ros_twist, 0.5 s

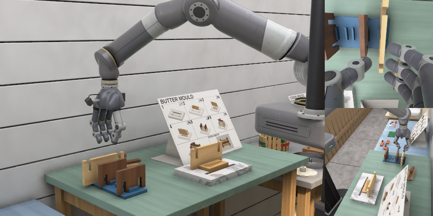R 591 426 169, 2 0 -100, 98 19 2, 24, tips 0 -25 176, 30 22 178, 0 22 178, -30 22 178. Base. Camera -771 1083 533, 83 -53 -17, -54 -84 0

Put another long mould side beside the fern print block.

twist: {linear: {x: 0.011, y: 0.040, z: -0.124}, angular: {x: -0.02, y: 0.04, z: 0.00}}
gripper: {position: 0.024}
thumb: {thumb_x: 0.000, thumb_y: 0.000, thumb_z: 0.000}
index: {index_x: 0.000, index_y: 0.000, index_z: 0.000}
middle: {middle_x: 0.000, middle_y: 0.000, middle_z: 0.000}
ring: {ring_x: 0.000, ring_y: 0.000, ring_z: 0.000}
cmd_vel: {linear: {x: 0.000, y: 0.000}, angular: {z: 0.000}}
